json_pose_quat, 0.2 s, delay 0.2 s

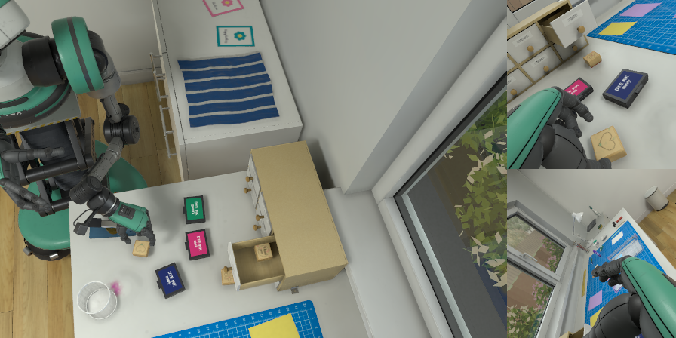R 454 94 422, 44 90 -7, 89 -45 -8, 96, tips 15 -12 123, 21 106 124, 4 106 125, -13 107 122, -28 104 102. L 510 211 54, 28 0 -96, -45 -88 -13, 35, tips 15 -13 124, 15 -81 125, 6 -44 74, -10 -40 66, -21 -39 60. Camera 951 280 1224, -42 24 -88, 36 93 9
{"right": {"position": [0.454, 0.094, 0.422], "rotation": [0.384, -0.634, -0.361, -0.566], "gripper": 0.096, "thumb": [0.015, -0.012, 0.123], "index": [0.021, 0.106, 0.124], "middle": [0.004, 0.106, 0.125], "ring": [-0.013, 0.107, 0.122], "little": [-0.028, 0.104, 0.102]}, "left": {"position": [0.510, 0.211, 0.054], "rotation": [0.032, -0.961, 0.239, -0.135], "gripper": 0.035, "thumb": [0.015, -0.013, 0.124], "index": [0.015, -0.081, 0.125], "middle": [0.006, -0.044, 0.074], "ring": [-0.010, -0.040, 0.066], "little": [-0.021, -0.039, 0.060]}}

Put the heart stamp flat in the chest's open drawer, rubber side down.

{"left": {"position": [0.517, 0.207, 0.022], "rotation": [0.032, -0.961, 0.241, -0.136], "gripper": 0.024, "thumb": [0.015, -0.020, 0.124], "index": [0.015, -0.075, 0.125], "ring": [-0.010, -0.040, 0.065], "little": [-0.021, -0.040, 0.059]}}
